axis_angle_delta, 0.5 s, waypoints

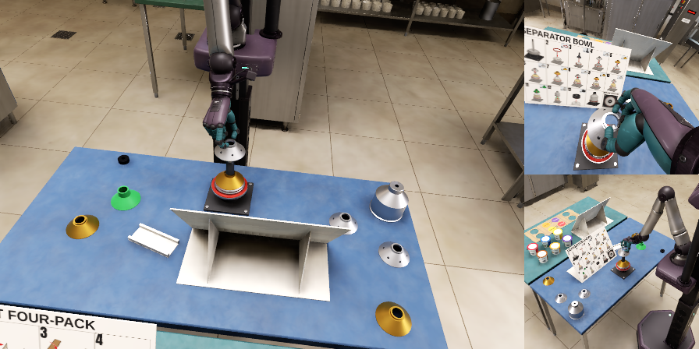R 484 85 232, 13 35 -93, 94 -34 0, 17, tips 17 25 107, 18 69 108, 6 44 66, -10 42 59, -21 41 53. Base. Camera 1306 211 893, -73 -2 -68, -9 99 7

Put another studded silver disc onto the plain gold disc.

position: 0.1 -0.1 -6.6; rotation: -0.51 0.78 0.36 0.2; gripper: 0.2; thumb: 0.0 0.4 -0.1; index: 0.0 -0.3 -0.1; middle: 0.0 0.0 0.0; ring: 0.0 0.0 0.0; little: 0.0 0.0 0.0
base: 0.0 0.0 0.0
